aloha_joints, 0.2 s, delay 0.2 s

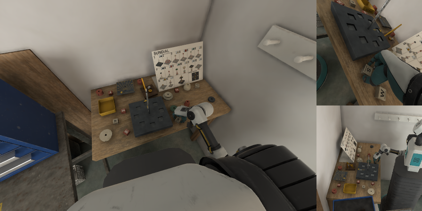R joints -12 21 121 39 -74 -28, 358 -234 21, 0 0 -100, 77 64 0, 23, tips 15 20 124, 15 73 125, 6 44 74, -10 40 66, -21 39 60. Torso joints 437. Base. Camera 60 -22 679, 55 -14 -82, -25 -97 0
[-0.203, 0.366, 2.112, 0.677, -1.299, -0.495, 0.24, 0.015, 0.020, 0.124, 0.015, 0.073, 0.125, 0.006, 0.044, 0.074, -0.010, 0.040, 0.066, -0.021, 0.039, 0.060, 0.437, 0.000, 0.000, 0.000]

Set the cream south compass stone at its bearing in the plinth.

[-0.203, 0.366, 2.113, 0.676, -1.299, -0.495, 0.02, 0.015, 0.028, 0.124, 0.015, 0.065, 0.125, 0.006, 0.044, 0.075, -0.011, 0.040, 0.066, -0.021, 0.040, 0.060, 0.437, 0.000, 0.000, 0.000]
